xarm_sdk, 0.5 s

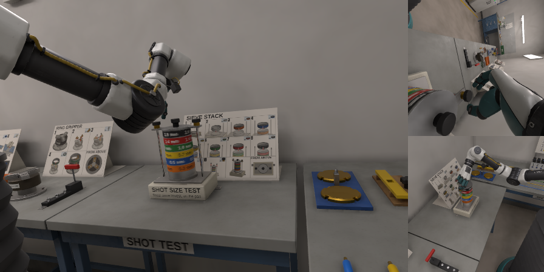R 566 -393 293, 56 3 -83, -5 100 0, 44, tips 15 17 124, 24 76 125, 7 77 125, -10 40 66, -22 39 60. Base. Camera -421 -513 367, 98 -5 -17, -7 -99 -11
arm.set_servo_cartesian([566.1, -393.5, 293.0, 179.9, 33.8, -177.0])
arm.set_gripper_position(393)
arm.move_thumb(14.6, 17.2, 124.1)
arm.move_index(23.6, 76.3, 125.2)
arm.move_middle(6.6, 76.8, 124.9)
arm.move_ring(-9.6, 39.7, 66.3)
arm.move_little(-21.5, 39.2, 59.8)
base.move(0.0, 0.0, 0.0)

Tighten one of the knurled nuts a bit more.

arm.set_servo_cartesian([566.7, -393.0, 274.7, 179.7, 33.8, -176.7])
arm.move_thumb(14.6, 17.3, 123.8)
arm.move_index(23.6, 76.6, 124.9)
arm.move_middle(6.4, 77.0, 124.9)
arm.move_ring(-9.6, 39.8, 65.8)
arm.move_little(-21.4, 39.3, 59.9)
base.move(0.0, -0.2, 0.0)
